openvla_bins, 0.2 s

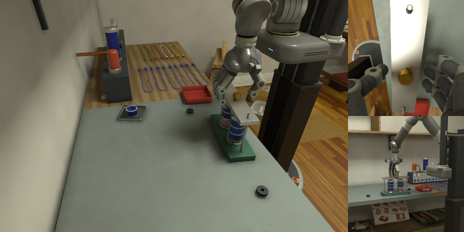R 212 -63 751, 2 83 56, -99 8 -8, 71, tips 0 -48 176, 30 46 178, 0 46 178, -30 46 178. Base. Camera 548, -1 -83 -56

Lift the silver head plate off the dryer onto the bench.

128 129 129 128 128 128 120 128 128 128 128 128 128 128 128 128 128 128 128 128 128 128
